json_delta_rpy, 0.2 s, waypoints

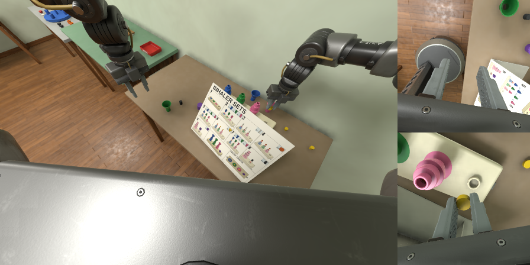R 569 -315 1019, 0 0 -100, 0 -100 0, 19. L 471 261 1171, 0 0 -100, 71 -71 0, 40. Camera 115 5 1539, 47 4 -88, 9 -100 0

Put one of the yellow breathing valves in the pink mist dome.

{"right": {"position": {"x": 35.3, "y": 49.9, "z": 17.4}, "rotation": {"roll": 0.1, "pitch": -0.4, "yaw": 0.2}, "grip": 0.12}, "left": {"position": {"x": 0.3, "y": 0.1, "z": -0.4}, "rotation": {"roll": -0.1, "pitch": 0.0, "yaw": 0.0}}}
